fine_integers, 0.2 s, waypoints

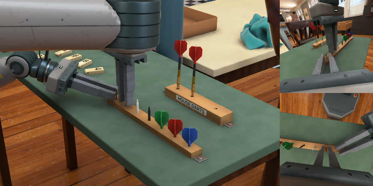R 622 -44 886, 0 0 -100, -14 99 0, 18. L 605 12 883, 76 -57 -30, -60 -80 0, 19. Base. Camera 156 -1024 1432, 41 80 -44, 88 -47 -2
62179,-4436,88643,2144,-31331,72,1806,60548,1204,88327,21553,-7185,15716,1854,0,0,0

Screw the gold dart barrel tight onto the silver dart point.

62175,-4594,88291,2142,-31360,66,1806,60767,983,88212,21628,-7207,15645,1854,-2,5,1
